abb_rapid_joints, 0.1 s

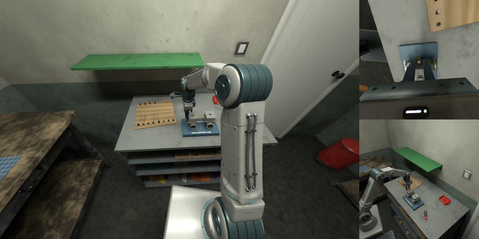R joints -12 29 11 95 -6 56 105, 558 190 142, 1 1 -100, 98 19 2, 18. Torso joints 509. Camera 3 161 672, 69 9 -72, 13 -99 0
MoveAbsJ [-12.3,29.0,11.4,94.6,-6.1,56.0,105.0], vmax, fine, tool0;
g_MoveTo 18.4;
Set_torso [509.4];

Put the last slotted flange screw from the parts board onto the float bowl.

MoveAbsJ [-12.3,28.2,11.7,93.0,-5.9,58.4,103.9], vmax, fine, tool0;
